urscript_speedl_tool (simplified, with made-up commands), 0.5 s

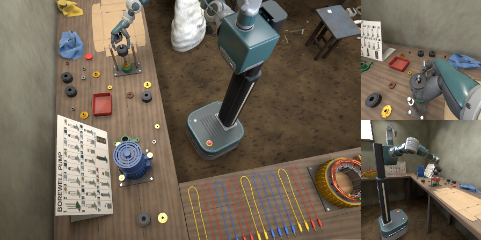R -290 1040 932, 13 80 -59, -98 1 -21, 35, tips 16 13 124, 15 81 125, 6 45 62, -10 43 56, -22 41 51. Base. Camera 2036, 2 90 43, 100 -3 0

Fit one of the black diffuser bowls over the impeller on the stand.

speedl(in_tool([-0.089, -0.001, 0.118, 0.00, 0.00, 0.00]), a=5)
rq_move(203)
set_thumb([0.000, 0.000, 0.000])
set_index([0.000, 0.000, 0.000])
set_middle([0.000, 0.000, 0.000])
set_ring([0.000, 0.000, 0.000])
set_little([0.000, 0.000, 0.000])
set_base([0.000, 0.000, 0.000])
